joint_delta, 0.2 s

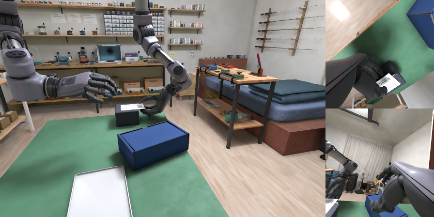R joints -30 7 105 98 -62 -80, 234 -50 184, 9 78 -62, 60 46 66, 60, tips 15 10 124, 24 85 126, 5 84 125, -14 85 122, -36 85 109. L joints -17 9 80 55 -93 53, 142 148 70, -42 -91 0, 0 1 100, 30, tips 15 -24 124, 22 -69 125, 5 -69 125, -13 -70 121, -33 -70 109. Torso joints 720. Base. Camera 800 -262 358, -73 58 -36, 62 78 0

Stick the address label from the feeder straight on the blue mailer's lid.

R500500500500500500501t500499500i500501500m500500500r500500501l500500500 L500500500500500500491t500496500i499505500m500505500r500504500l501505500 B500500500
